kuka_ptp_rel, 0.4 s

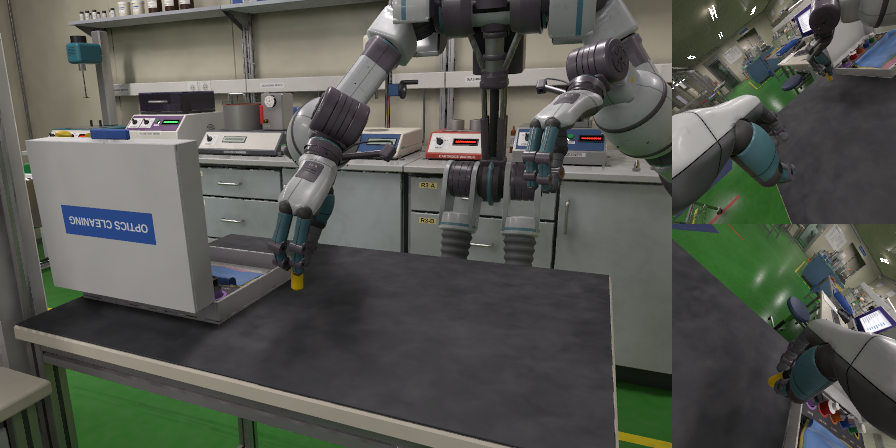R joints 49 24 -39 90 11 -81 32, 795 -170 105, 1 -20 -98, 100 -1 1, 12, tips 22 41 153, 30 74 155, 5 72 154. L joints 14 33 -11 138 26 -81 18, 521 181 204, 17 -6 -98, -94 30 -18, 45, tips 21 -26 153, 30 -91 155, 6 -91 155. Torso joints 552. Base. Camera 1531 240 377, -88 -41 -25, -41 91 -3

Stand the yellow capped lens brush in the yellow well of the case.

R: PTP_REL {A1 -1.69, A2 4.46, A3 3.14, A4 4.50, A5 3.11, A6 -0.26, A7 -1.62}
R: GRIP(0.0)
R: SET_thumb({thumb_x 1.1, thumb_y 2.5, thumb_z -0.6})
R: SET_index({index_x 0.2, index_y -1.5, index_z 0.0})
R: SET_middle({middle_x 0.3, middle_y -1.2, middle_z -0.6})
L: PTP_REL {A1 -0.01, A2 0.03, A3 0.07, A4 -0.09, A5 0.10, A6 0.09, A7 -0.04}
L: GRIP(45.2)
